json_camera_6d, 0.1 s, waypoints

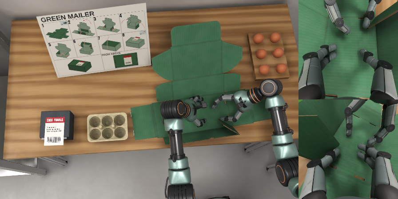R 298 54 1331, -71 42 57, -52 -86 -1, 43, tips 0 -30 146, 12 31 147, -12 31 147. L 224 51 1341, 59 6 80, 16 97 -19, 56, tips 0 37 146, 12 -36 147, -12 -37 146. Base. Camera 1322, 0 -29 -96
{"right": {"position": [0.298, 0.054, 1.331], "rotation": [-0.483, 0.298, -0.823, -0.518, -0.855, -0.005], "gripper": 0.043, "thumb": [0.000, -0.030, 0.146], "index": [0.012, 0.031, 0.147], "middle": [-0.012, 0.031, 0.147]}, "left": {"position": [0.224, 0.051, 1.341], "rotation": [0.790, -0.242, -0.563, 0.158, 0.968, -0.194], "gripper": 0.056, "thumb": [0.000, 0.037, 0.146], "index": [0.012, -0.036, 0.147], "middle": [-0.012, -0.037, 0.146]}, "base": [0.000, 0.000, 0.000]}

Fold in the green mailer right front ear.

{"right": {"position": [0.290, 0.061, 1.330], "rotation": [-0.474, 0.326, -0.818, -0.552, -0.834, -0.012], "gripper": 0.044, "thumb": [0.000, -0.031, 0.145], "index": [0.012, 0.031, 0.146], "middle": [-0.012, 0.031, 0.147]}, "left": {"position": [0.224, 0.056, 1.354], "rotation": [0.796, -0.234, -0.558, 0.164, 0.971, -0.174], "gripper": 0.058, "thumb": [0.000, 0.037, 0.146], "index": [0.012, -0.036, 0.147], "middle": [-0.012, -0.036, 0.147]}, "base": [0.000, 0.000, 0.000]}
